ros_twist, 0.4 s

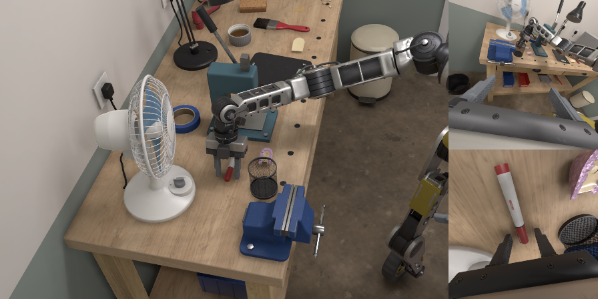R 565 -480 18, 21 15 -97, -57 82 0, 46. L 379 72 240, 19 -87 -45, -95 -27 13, 110. Camera 1112 341 1147, -38 -58 -72, -76 64 -11

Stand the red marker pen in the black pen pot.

right_twist: {linear: {x: 0.003, y: 0.002, z: -0.012}, angular: {x: 0.00, y: 0.00, z: 0.00}}
right_gripper: {position: 0.046}
left_twist: {linear: {x: 0.000, y: 0.000, z: 0.000}, angular: {x: 0.00, y: 0.00, z: 0.00}}
left_gripper: {position: 0.110}
